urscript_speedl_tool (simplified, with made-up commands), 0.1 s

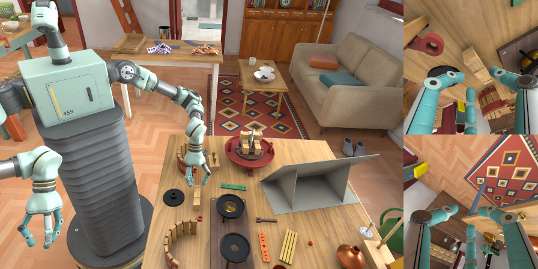R -447 724 403, 3 80 -60, 98 9 17, 40, tips 0 -34 146, 20 11 147, -23 14 146. L -11 857 764, -2 92 -39, 100 0 -6, 42, tips 0 45 146, 18 -10 146, -18 -11 146. Base. Camera 940, 2 61 79, 100 -3 0

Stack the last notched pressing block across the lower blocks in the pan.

right: speedl(in_tool([0.000, 0.000, 0.000, 0.00, 0.00, 0.00]), a=5)
right: rq_move(183)
right: set_thumb([0.000, 0.000, 0.000])
right: set_index([0.000, 0.000, 0.000])
right: set_middle([0.000, 0.000, 0.000])
left: speedl(in_tool([0.025, -0.006, 0.088, -0.03, 0.00, -0.08]), a=5)
left: rq_move(181)
left: set_thumb([0.000, 0.000, 0.000])
left: set_index([0.000, 0.000, 0.000])
left: set_middle([0.000, 0.000, 0.000])
set_base([0.000, 0.000, 0.00])
